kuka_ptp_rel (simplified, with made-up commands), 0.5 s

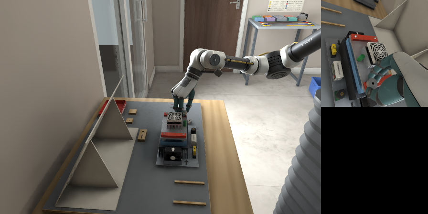R joints 8 42 100 58 -71 -24, 466 -383 953, 0 0 -100, 86 50 0, 15, tips 16 31 124, 24 62 125, 7 62 125, -10 42 56, -22 42 51. Torso joints 454. Base. Camera 703 396 1466, -15 -84 -52, -98 19 -2

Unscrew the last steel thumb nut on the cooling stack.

PTP_REL {A1 -3.73, A2 -9.54, A3 6.87, A4 -32.26, A5 -1.28, A6 37.32}
GRIP(23.2)
SET_thumb({thumb_x 1.0, thumb_y -11.9, thumb_z 2.8})
SET_index({index_x 0.8, index_y 7.3, index_z 1.4})
SET_middle({middle_x 0.0, middle_y 7.3, middle_z 1.5})
SET_ring({ring_x 0.0, ring_y -0.9, ring_z 0.2})
SET_little({little_x -0.3, little_y -1.2, little_z -0.1})
